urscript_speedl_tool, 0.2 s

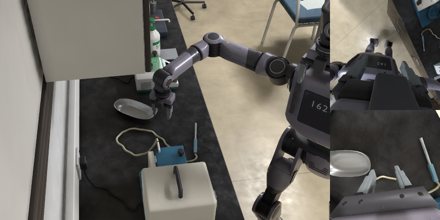R -15 1224 1377, -1 99 14, 93 6 -37, 53. L 467 830 1067, 0 100 0, -80 0 60, 94. Camera 2161, 0 66 75, 100 0 0

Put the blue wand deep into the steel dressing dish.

speedl(in_tool([-0.054, 0.210, -0.009, 0.06, 0.33, -0.40]), a=5) # right
rq_move(130) # right
speedl(in_tool([0.000, 0.000, 0.000, 0.00, 0.00, 0.00]), a=5) # left
rq_move(0) # left
